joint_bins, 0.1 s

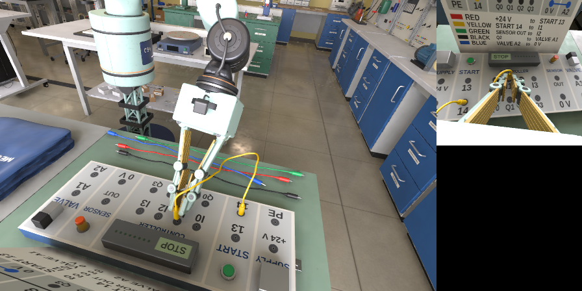R joints 45 67 70 -57 35 101, 682 -876 882, -10 -57 -81, -99 17 0, 11. Torso joints 226. Camera 808 -1166 1279, -15 78 -61, 97 25 8

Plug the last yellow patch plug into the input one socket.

128 129 128 127 127 130 8 128
